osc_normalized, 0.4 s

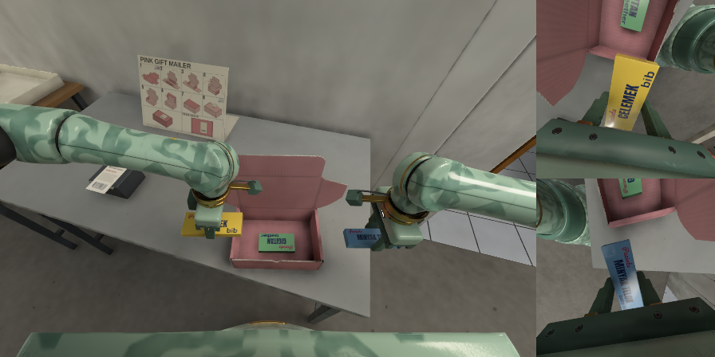R 314 -242 979, 0 0 -100, 100 0 0, 39. L 353 131 976, 1 18 -98, -100 0 -1, 56. Base. Head 0 52. Camera 116 -2 1447, 62 0 -79, 0 -100 0

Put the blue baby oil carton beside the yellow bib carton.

[0.000, 0.000, 0.000, 0.000, 0.000, 0.000, 1.00, 0.000, 0.000, 0.000, 0.000, 0.000, 0.000, 0.16, 0.000, -0.172, -0.004, 0.000, 0.000]
